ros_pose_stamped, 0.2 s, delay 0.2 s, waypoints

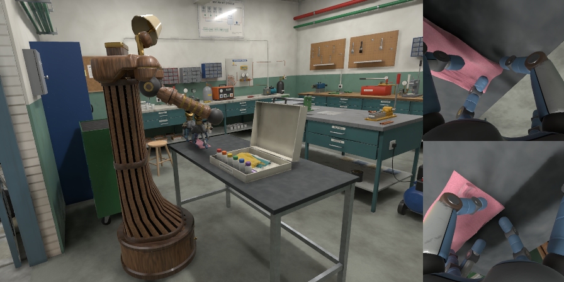R 410 202 28, 0 0 -100, -97 -22 0, 38, tips 0 -29 179, 145 0 159, 0 29 179, -143 0 160. L 352 400 29, 1 0 -100, -99 -15 -1, 38, tips 0 29 179, 144 0 159, 0 -28 179, -145 0 158. Base. Camera 203 -1811 590, 14 96 -26, 99 -16 -5
right_pose: {position: {x: 0.4104, y: 0.2020, z: 0.0276}, orientation: {x: 0.782, y: -0.623, z: 0.002, w: 0.000}}
right_gripper: {position: 0.0380}
right_thumb: {thumb_x: 0.0000, thumb_y: -0.0290, thumb_z: 0.1790}
right_index: {index_x: 0.1446, index_y: -0.0001, index_z: 0.1589}
right_middle: {middle_x: 0.0003, middle_y: 0.0286, middle_z: 0.1788}
right_ring: {ring_x: -0.1430, ring_y: -0.0003, ring_z: 0.1604}
left_pose: {position: {x: 0.3516, y: 0.3997, z: 0.0292}, orientation: {x: -0.760, y: 0.650, z: -0.003, w: 0.002}}
left_gripper: {position: 0.0376}
left_thumb: {thumb_x: 0.0000, thumb_y: 0.0289, thumb_z: 0.1788}
left_index: {index_x: 0.1443, index_y: 0.0000, index_z: 0.1592}
left_middle: {middle_x: -0.0001, middle_y: -0.0284, middle_z: 0.1789}
left_ring: {ring_x: -0.1455, ring_y: 0.0000, ring_z: 0.1576}
base: {forward: 0.0000, left: 0.0000, turn_left: 0.000}

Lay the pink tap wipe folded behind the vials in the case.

right_pose: {position: {x: 0.4104, y: 0.2020, z: 0.0196}, orientation: {x: 0.782, y: -0.624, z: 0.002, w: -0.001}}
right_gripper: {position: 0.0393}
right_thumb: {thumb_x: 0.0000, thumb_y: -0.0295, thumb_z: 0.1793}
right_index: {index_x: 0.1460, index_y: -0.0002, index_z: 0.1580}
right_middle: {middle_x: 0.0003, middle_y: 0.0298, middle_z: 0.1793}
right_ring: {ring_x: -0.1466, ring_y: 0.0006, ring_z: 0.1559}
left_pose: {position: {x: 0.3509, y: 0.3997, z: 0.0213}, orientation: {x: -0.760, y: 0.650, z: -0.004, w: 0.002}}
left_gripper: {position: 0.0381}
left_thumb: {thumb_x: 0.0000, thumb_y: 0.0297, thumb_z: 0.1789}
left_index: {index_x: 0.1463, index_y: 0.0000, index_z: 0.1572}
left_middle: {middle_x: 0.0000, middle_y: -0.0292, middle_z: 0.1792}
left_ring: {ring_x: -0.1458, ring_y: 0.0000, ring_z: 0.1572}
base: {forward: -0.0003, left: 0.0004, turn_left: 0.000}
